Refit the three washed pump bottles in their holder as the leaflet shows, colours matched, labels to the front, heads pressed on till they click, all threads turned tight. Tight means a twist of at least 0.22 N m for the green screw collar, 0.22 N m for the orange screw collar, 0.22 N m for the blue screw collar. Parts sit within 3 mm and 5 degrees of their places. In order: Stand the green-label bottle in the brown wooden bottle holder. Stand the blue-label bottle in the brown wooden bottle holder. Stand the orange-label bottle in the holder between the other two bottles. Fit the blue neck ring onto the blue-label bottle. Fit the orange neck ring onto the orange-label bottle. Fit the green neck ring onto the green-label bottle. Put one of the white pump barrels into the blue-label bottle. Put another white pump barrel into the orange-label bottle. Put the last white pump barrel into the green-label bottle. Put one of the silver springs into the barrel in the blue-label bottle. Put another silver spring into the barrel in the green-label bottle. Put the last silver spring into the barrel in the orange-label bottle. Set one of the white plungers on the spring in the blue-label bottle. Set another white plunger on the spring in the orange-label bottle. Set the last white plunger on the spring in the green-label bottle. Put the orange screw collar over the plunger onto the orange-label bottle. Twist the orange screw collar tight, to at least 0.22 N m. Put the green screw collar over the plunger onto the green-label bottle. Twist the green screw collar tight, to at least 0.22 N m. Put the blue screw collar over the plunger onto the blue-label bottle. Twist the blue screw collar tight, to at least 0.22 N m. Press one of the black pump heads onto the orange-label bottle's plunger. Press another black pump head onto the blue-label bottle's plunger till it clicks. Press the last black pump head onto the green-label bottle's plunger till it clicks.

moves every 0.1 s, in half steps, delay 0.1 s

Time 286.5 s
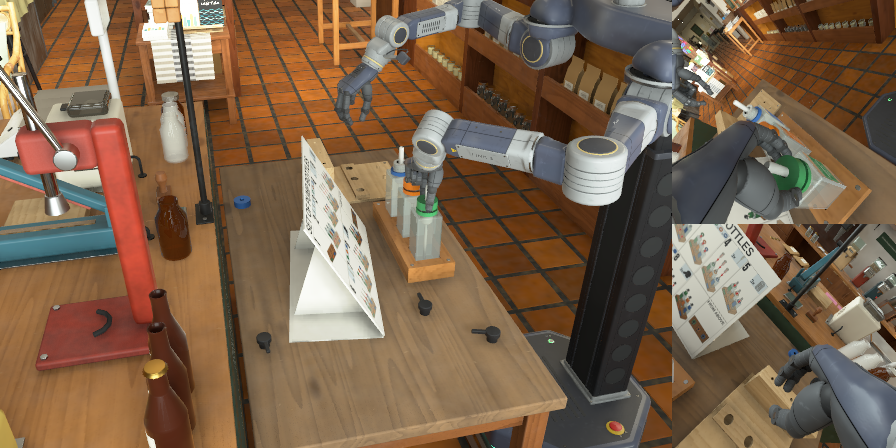C531 R512660643500600500411500455023t515528624i524566625m507566625r490540566l479539559e595605706 L548673556496600500491500400038t516480624i524428625m507427625r490457556l478459551e603618480

L503498499499518502500
L503498499500518500500
L502498501500518500500
L500498500500524500500e481500519
L501498498500538500500t499473493i499514497
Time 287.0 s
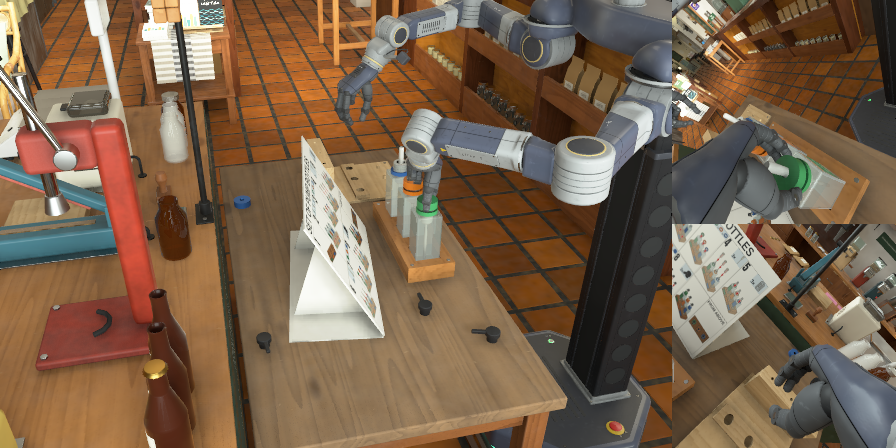C531 R512660643500600500411500455023t515528624i524566625m507566625r490540566l479539559e595605706 L548673556496600501473500404038t516480624i523428625m506427625r490457556l478459551e600620483

L503498499500544500500
L502500501500534500500e475496527
L503500499500524500500t495474492
L504498499500494500500
Lt491473492
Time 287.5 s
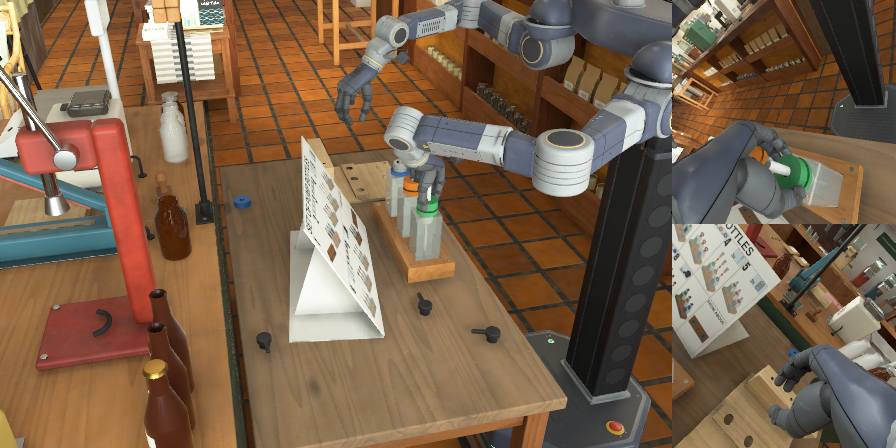C531 R512660643500600500411500455023t515528624i524566625m507566625r490540566l479539559e595605706 L548673557496600502448500415037t521480624i524428626m506428625r490457556l478459551e594619489

hold
hold
hold
L503498499500510500500
L503498499500516500500
